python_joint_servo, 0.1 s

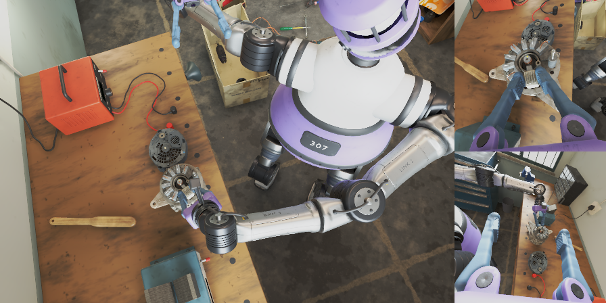R joints 110 111 -32 128 -37 82 3, 201 -340 444, 72 56 -42, 63 -77 6, 100. L joints 86 -23 -73 33 -63 73 -65, 479 -278 156, -33 -68 -65, -90 43 0, 20. Torso joints 216. Camera 603 -54 977, -31 -20 -93, -43 90 -5
right.servo_j([1.915, 1.944, -0.561, 2.226, -0.637, 1.437, 0.045])
right.gripper.move(0.100)
left.servo_j([1.508, -0.406, -1.279, 0.569, -1.107, 1.282, -1.138])
left.gripper.move(0.020)
torso.move(0.216)

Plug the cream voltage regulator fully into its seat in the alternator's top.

right.servo_j([1.884, 2.027, -0.682, 2.249, -0.723, 1.438, -0.022])
right.gripper.move(0.087)
left.servo_j([1.510, -0.406, -1.275, 0.561, -1.102, 1.289, -1.138])
left.gripper.move(0.034)
